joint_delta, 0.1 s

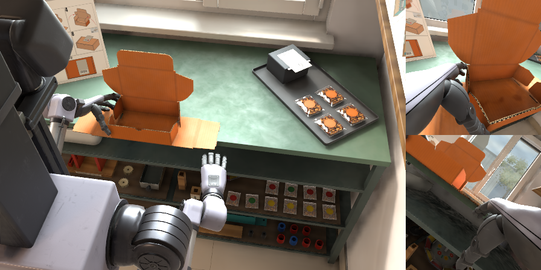R joints -14 -1 111 22 -22 -24, 504 -232 742, 64 9 -77, 76 12 64, 96, tips 15 -12 123, 26 106 124, 5 106 125, -16 106 122, -40 101 103. L joints 26 -3 91 33 -77 20, 622 107 836, -4 -70 -72, -100 2 4, 96, tips 12 20 118, 29 -136 104, 5 -135 114, -16 -107 120, -41 -108 99. Torso joints 357. Base. Camera -281 -364 1866, 64 12 -76, 16 -99 -2

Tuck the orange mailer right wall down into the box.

R536502470494495508500t500501500i500500500m500499500r500500500l501500500 L499501488499490513500t500498501i500500500m500500500r500499500l499498498 B500500500
